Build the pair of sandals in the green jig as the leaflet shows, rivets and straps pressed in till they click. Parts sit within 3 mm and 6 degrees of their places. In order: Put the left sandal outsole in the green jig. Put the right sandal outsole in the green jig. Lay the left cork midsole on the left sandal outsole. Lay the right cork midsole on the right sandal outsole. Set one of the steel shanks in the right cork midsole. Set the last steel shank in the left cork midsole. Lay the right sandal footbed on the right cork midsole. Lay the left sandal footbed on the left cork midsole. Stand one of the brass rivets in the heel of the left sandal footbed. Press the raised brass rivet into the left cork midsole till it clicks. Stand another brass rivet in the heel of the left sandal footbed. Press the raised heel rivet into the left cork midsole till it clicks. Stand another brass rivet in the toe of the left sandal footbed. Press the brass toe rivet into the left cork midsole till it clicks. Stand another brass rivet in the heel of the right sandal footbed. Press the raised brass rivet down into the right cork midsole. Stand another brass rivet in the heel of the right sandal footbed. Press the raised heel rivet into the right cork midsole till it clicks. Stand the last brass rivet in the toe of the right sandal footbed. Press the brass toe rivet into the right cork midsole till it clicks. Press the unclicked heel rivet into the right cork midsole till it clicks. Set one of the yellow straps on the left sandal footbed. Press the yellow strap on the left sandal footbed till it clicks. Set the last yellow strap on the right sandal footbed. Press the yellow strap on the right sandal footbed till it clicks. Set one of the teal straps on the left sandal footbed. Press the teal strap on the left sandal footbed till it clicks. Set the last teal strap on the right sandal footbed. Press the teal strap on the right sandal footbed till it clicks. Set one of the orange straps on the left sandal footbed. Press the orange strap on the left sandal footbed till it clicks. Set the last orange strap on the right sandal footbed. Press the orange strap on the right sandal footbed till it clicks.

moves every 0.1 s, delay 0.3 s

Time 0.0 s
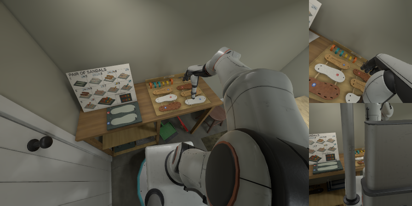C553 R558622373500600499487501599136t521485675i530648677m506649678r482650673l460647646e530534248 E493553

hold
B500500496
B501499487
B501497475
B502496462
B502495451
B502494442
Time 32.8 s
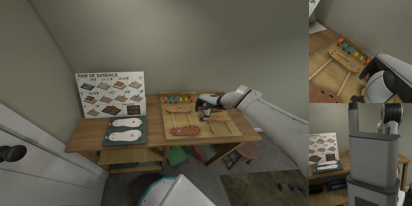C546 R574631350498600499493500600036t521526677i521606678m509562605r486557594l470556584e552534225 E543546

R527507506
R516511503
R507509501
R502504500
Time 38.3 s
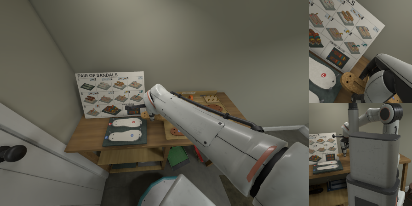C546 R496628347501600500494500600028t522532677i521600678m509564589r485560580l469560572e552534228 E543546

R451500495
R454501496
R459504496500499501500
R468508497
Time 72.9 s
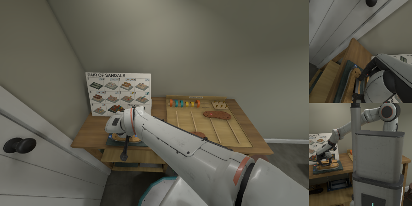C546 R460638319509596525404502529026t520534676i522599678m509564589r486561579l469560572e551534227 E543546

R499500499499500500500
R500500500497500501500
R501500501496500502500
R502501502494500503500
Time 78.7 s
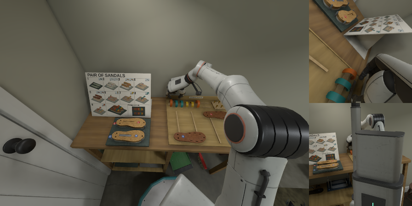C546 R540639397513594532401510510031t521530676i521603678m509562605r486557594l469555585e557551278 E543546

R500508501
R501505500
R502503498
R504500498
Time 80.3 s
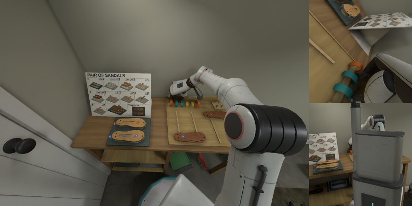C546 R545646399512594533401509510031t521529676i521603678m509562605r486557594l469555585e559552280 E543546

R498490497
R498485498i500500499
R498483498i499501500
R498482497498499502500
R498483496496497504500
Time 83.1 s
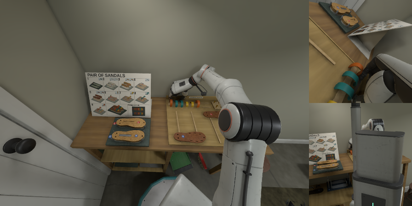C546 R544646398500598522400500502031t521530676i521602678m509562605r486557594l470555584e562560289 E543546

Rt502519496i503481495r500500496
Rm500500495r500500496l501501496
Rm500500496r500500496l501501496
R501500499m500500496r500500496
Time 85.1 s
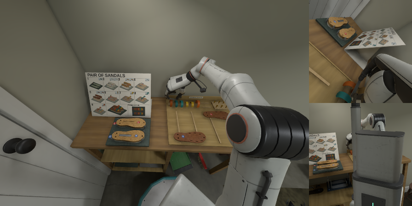C546 R533632386500598521400500501026t521534677i522599678m509564589r486560579l469559572e557549276 E543546

R462499465499497501500
R461499467499497501500
R460498469499497501500
R458499471500497500500
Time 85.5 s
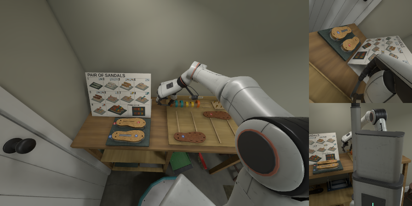C546 R518632371500598522400501497026t521534677i522599678m509564589r486560579l469559572e552542263 E543546

R457499473500497501500
R455499476499496501500
R455499480
R454499483500497501500
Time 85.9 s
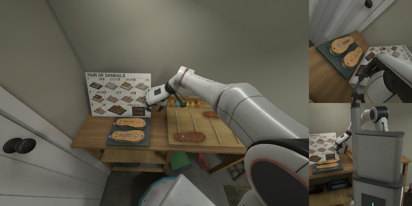C546 R500632357500598522400501493026t521534677i522599678m509564589r486560579l469559572e548538253 E543546

R454499484
R458499486500498501500
R463501488
R471503491500499502500
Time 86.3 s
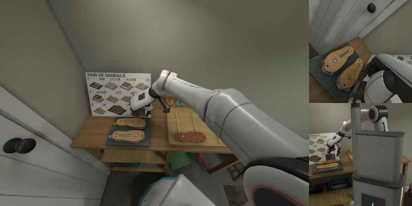C546 R480632348499598521401502488026t521534677i522599678m509564589r486560579l469559572e544537250 E543546

R481507495
R489509497
R496506499
R500501499
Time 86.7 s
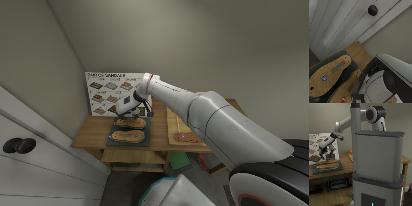C546 R464633343499598521401502486026t521534677i522599678m509564589r486560579l469559572e541538251 E543546

hold
hold
hold
hold
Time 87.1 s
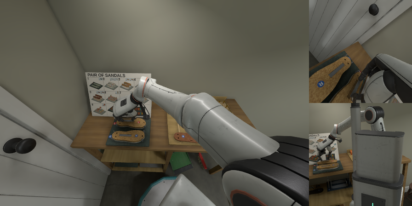C546 R461636342498598521401501486026t521534677i522599678m509564589r486560579l469559572e539538251 E543546

R501500500
R502500501
hold
hold
hold
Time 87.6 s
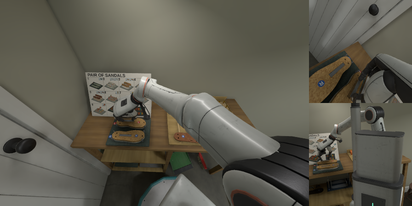C546 R461636342497598521401500486026t521534677i522599678m509564589r486560579l469559572e539538252 E543546

R500501497504500498500
R499502496507501497500
R499502495508501497500
R500503496508501497500
R500503497505500498500
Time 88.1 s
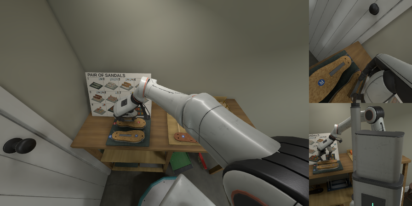C546 R461636342498597523401502486026t521534677i522599678m509564589r486560579l469559572e540538251 E543546

R500503498
hold
R500501499
R499500499
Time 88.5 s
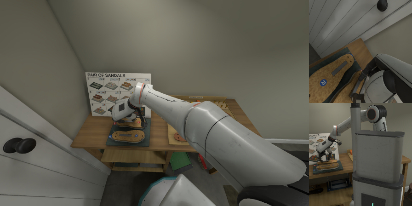C546 R461638341503595533401507487026t521534677i522599678m509564589r486560579l469559572e541537246 E543546

R499500499
R499500499498500501500
R500500500496500502500
R502500502494500503500
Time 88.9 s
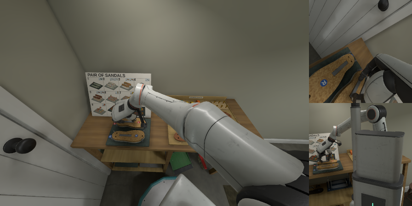C546 R460638341503595533401507487026t521533677i522599678m509564589r486560579l469559572e540537246 E543546

R502500503493500503500
R502500503494500503500
R503500502496500502500
hold
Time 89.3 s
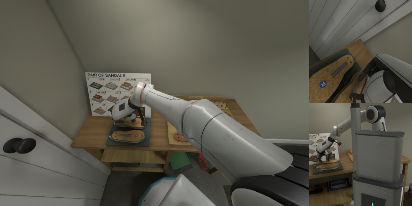C546 R460639341500596527401504487026t521533677i522599678m509564589r486560579l469559572e540538249 E543546

hold
hold
Rt502516496i502483496m500500502r499501501l500500501
Rt501507498i501493498m500499507r500500504l500500504
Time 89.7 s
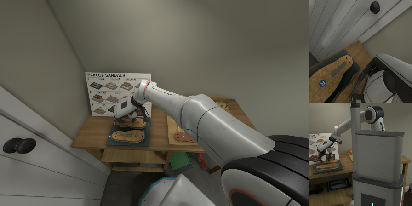C546 R461639342497598521401500487026t521533677i522599678m509564589r486560579l469559572e539539252 E543546

Rt500497500i500504500m500499508r500497512l501497509
Rt500494500i500507500m500497512r500498508l501496510
Rt500493500i499509500m500499511l501498505
Ri499508500r500500503l500500502
Rt500498500i499503500r500499504l501500502
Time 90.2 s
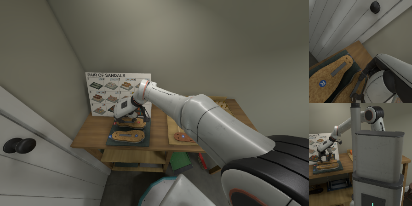C546 R461639342497598521401500487026t521533676i522599678m509563595r486559584l469559576e539539252 E543546

Ri500499500r500499504
R501496499
R501491499l500500501
R501485500
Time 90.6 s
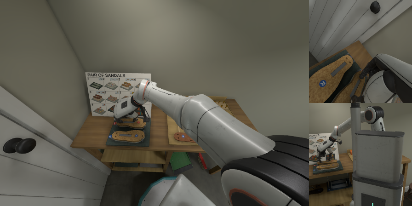C546 R461639342497598521401500487037t521527676i521608678m509562605r486558591l469556582e539539252 E543546

R501481500
R500480499
R500482499
R500487499
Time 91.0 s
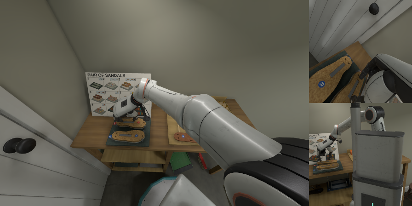C546 R461636342497598521401500487036t521526676i521607678m509562605r486557593l469556584e540538251 E543546

R501494500
hold
hold
hold
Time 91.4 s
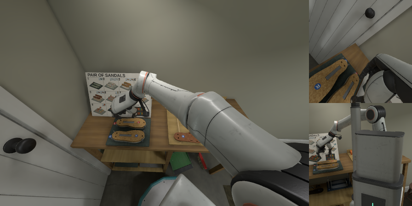C546 R460628342497598521401500487036t521527676i521607678m509562605r486557594l469556584e541537249 E543546

R500499499 B499500499
R497499499500499500500 B497499495
R494499498500498500500 B494499490
R492499498500497500500 B492498486
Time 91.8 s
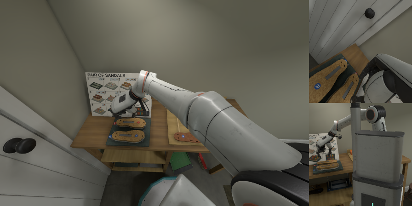C546 R461628342497598521401500487036t521527676i521607678m509562605r486557594l469556584e541538249 E543546

R490499498500496500500 B490498483
R490499498500496500500 B489498482
R490500497500497501500 B489498482
R491499498500497501500 B490498484
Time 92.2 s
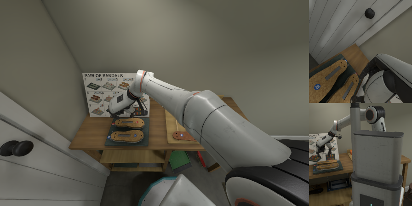C546 R457628341497598521401501483036t521527676i521607678m509562605r486557594l469556584e540538251 E543546

R494499498 B493498488
R497500499500499500500 B496499493
hold
R500499500
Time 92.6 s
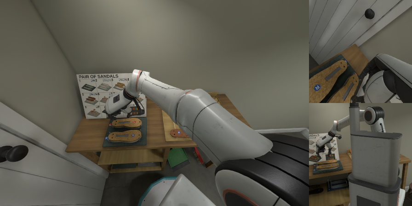C546 R453628341495598521402500478036t521527676i521607678m509562605r486557594l469556584e538539253 E543546

hold
hold
hold
hold
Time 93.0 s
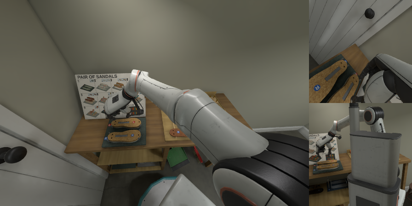C546 R452628340496598521402500478036t521527676i521607678m509562605r486557594l469556584e537539253 E543546

Re500506500
Re501510499
Re501511499
hold
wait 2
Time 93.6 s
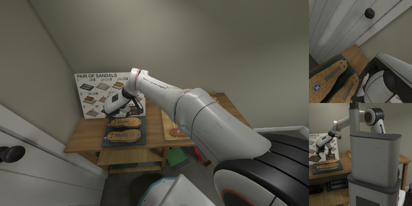C546 R452626340495598521402500478036t521527676i521607678m509562605r486557594l469556584e537539252 E543546

hold
R509500498500503500500
R518501497499506501500
R527501495499510501500
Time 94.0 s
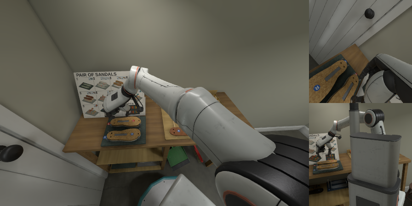C546 R452624340495598521402500478036t521527676i521607678m509562605r486557594l469556584e537539252 E543546

R532501494499513501500
R533500494498516501500
R534501495498517501500
R531502495498517501500
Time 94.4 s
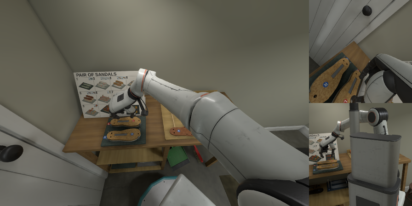C546 R461625339497598520401499489036t521527676i521607678m509562605r486557594l469556584e541537247 E543546

R530501495498518501500
R528501496498518501500
R528501496498518501500
R526501496498517501500
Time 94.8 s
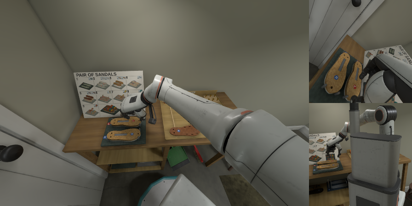C546 R475626337499599517401496516036t521527676i521607678m509562605r486557594l469556584e548534236 E543546

R525500496498517501500
R525501496498518500500
R526501496498518500500
R526501496499518501500
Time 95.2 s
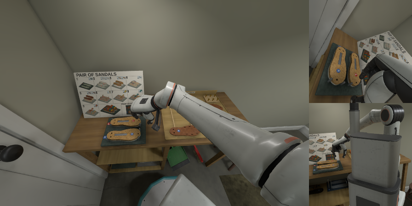C546 R487627336500599514409494542036t521527676i521607678m509562605r486557594l469556584e552534226 E543546

R525500496499517501500
R525500496498517500500
R526501496498518500500
R526501496498518500500
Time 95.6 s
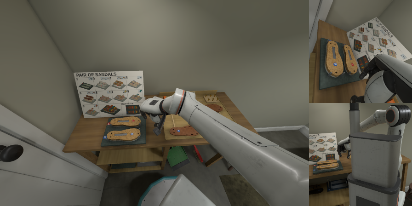C546 R498628334501599511424494565036t521527676i521607678m509562605r486557594l469556584e555534217 E543546

R527501496498517500500
R528501497498517500500
R529501496498518501500
R531501495498518501500
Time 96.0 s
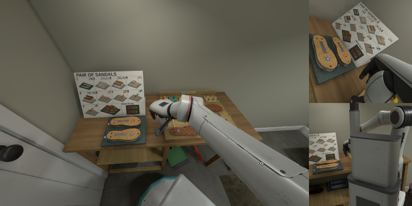C546 R509628332502600507445495583036t521527676i521607678m509562605r486557594l469556584e557536209 E543546

R533501495498518500500
R535502495497518500500
R538502495498517500500
R537505495498514499500
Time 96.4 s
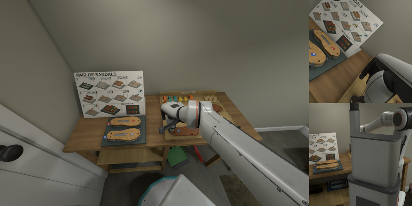C546 R522629330500600503470497595036t521527676i521607678m509562605r486557594l469556584e558537202 E543546

R534508495498510499500
R524511497499505499500
R513513498
R506509499
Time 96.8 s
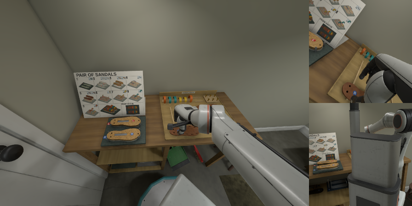C546 R537631328499600500493499600036t521527676i521607678m509562605r486557594l469556584e556539197 E543546

hold
R500500500500500499500
hold
hold
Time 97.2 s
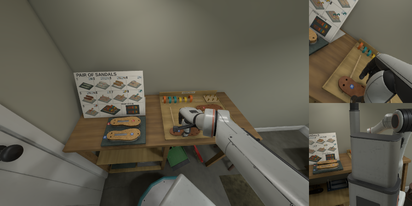C546 R542635328499600500496500600036t521527676i521607678m509562605r486557594l469556584e553539197 E543546

R502504499
R502510499500499500500
R502514500
R502514500
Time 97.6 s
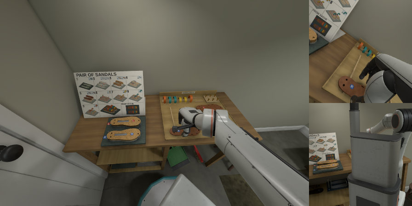C546 R542636328500600500496500600036t521527676i521607678m509562605r486557594l469556584e554539197 E543546

R501512500
R500509499
hold
hold
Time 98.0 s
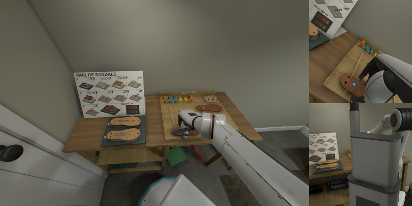C546 R542641328500600500495500600036t521527676i521607678m509562605r486557594l469556584e553538199 E543546

R501500500
hold
Rt500503500i500498500
Rt500508500i500493500
Rt500512500i500489500
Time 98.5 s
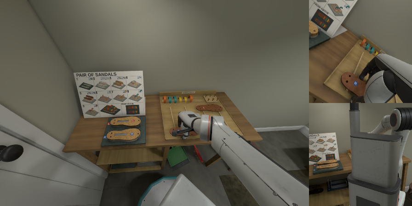C546 R542643328500600500495500600036t521527676i521606678m509562605r486557594l469556584e553538200 E543546

Rt500512500i500489500
Rt500501500i500501500
Rt501510498i502492498m500500498r500500498l501500498
Rt501519495i502483495m500499495r500500496l501501496
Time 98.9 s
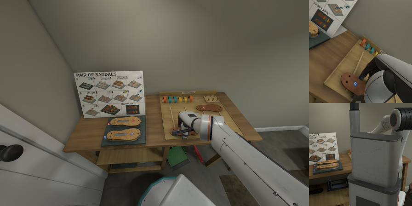C546 R542643328500600500495500600030t521530677i521601678m509562605r486557594l469556584e553538200 E543546

Rt502526494i503476494r500500496
R501499500m500500495r500500496l501501496
R501492500t502527493i503477494m500500495r500500496l501501497
R500482500r500501496l501501497
